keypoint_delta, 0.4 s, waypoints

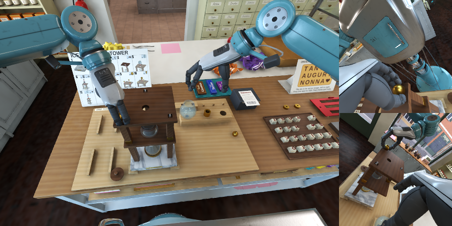R 118 317 360, -1 100 0, -99 0 17, 90, tips 15 -7 124, 23 96 127, 7 100 125. L -143 333 258, 1 100 -2, -60 2 80, 23, tips 15 -29 124, 24 -66 125, 7 -67 125. Base. Camera 1439, 0 78 63, 100 0 0

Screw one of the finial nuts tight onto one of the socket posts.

R500500500504500499495500501t500501500i501504498m500500500 L498500496479500472527500538t501504500i500496500m500497500 B500500500
